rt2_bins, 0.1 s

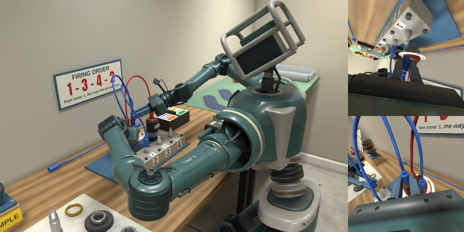R 498 122 1026, 60 71 -36, 77 -64 1, 17. L 424 244 989, 40 -70 -59, 87 49 0, 18. Base. Camera -242 906 1466, 53 -75 -39, -82 -57 -1

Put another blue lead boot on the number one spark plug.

0 128 129 127 128 128 128 255 128 128 127 127 128 128 255 128 128 128
